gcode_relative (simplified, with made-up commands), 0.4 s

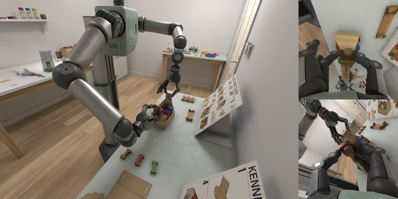R 350 -367 138, 35 94 -2, 62 -25 -74, 36, tips 0 -27 144, 23 20 145, 0 27 147, -23 21 146. L 423 -170 147, -9 -24 -97, 94 -34 0, 18, tips 0 18 144, 23 -78 145, 0 -17 145, -23 -77 145. Base. Camera 421 -958 566, -15 85 -51, 98 18 2

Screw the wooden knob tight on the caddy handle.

T1 G91 G1 X-1.4 Y0.4 Z-1.7 A-18.3 B-41.3 C7.1 S34.6
T1 M100 (thumb) 0.0 1.4 0.5
T1 M100 (middle) 0.0 -1.1 0.0
T1 M100 (ring) 0.0 1.0 0.3
T2 G91 G1 X0.0 Y0.0 Z0.0 A0.0 B0.0 C0.0 S3.0
